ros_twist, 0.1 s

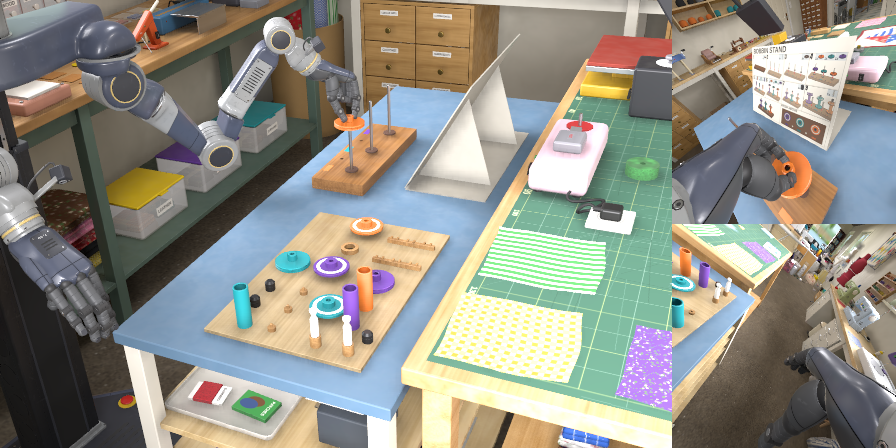R 457 -257 173, 0 0 -100, 100 0 0, 96, tips 15 -12 123, 21 106 124, 4 106 125, -13 107 122, -28 104 102. L 402 589 173, 30 -11 -95, -39 -92 -1, 5, tips 16 -33 125, 15 -61 126, 7 -45 62, -10 -43 56, -22 -42 51. Base. Camera 1282 -827 808, -48 73 -48, 85 53 -5

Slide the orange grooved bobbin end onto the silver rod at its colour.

right_twist: {linear: {x: 0.000, y: 0.000, z: 0.000}, angular: {x: 0.00, y: 0.00, z: 0.00}}
right_gripper: {position: 0.096}
right_thumb: {thumb_x: 0.000, thumb_y: 0.000, thumb_z: 0.000}
right_index: {index_x: 0.000, index_y: 0.000, index_z: 0.000}
right_middle: {middle_x: 0.000, middle_y: 0.000, middle_z: 0.000}
right_ring: {ring_x: 0.000, ring_y: 0.000, ring_z: 0.000}
right_little: {little_x: 0.000, little_y: 0.000, little_z: 0.000}
left_twist: {linear: {x: 0.002, y: 0.000, z: -0.221}, angular: {x: 0.00, y: 0.00, z: 0.00}}
left_gripper: {position: 0.000}
left_thumb: {thumb_x: 0.000, thumb_y: 0.000, thumb_z: 0.000}
left_index: {index_x: 0.000, index_y: 0.000, index_z: 0.000}
left_middle: {middle_x: 0.000, middle_y: 0.000, middle_z: 0.000}
left_ring: {ring_x: 0.000, ring_y: 0.000, ring_z: 0.000}
left_little: {little_x: 0.000, little_y: 0.000, little_z: 0.000}
cmd_vel: {linear: {x: 0.000, y: 0.000}, angular: {z: 0.00}}
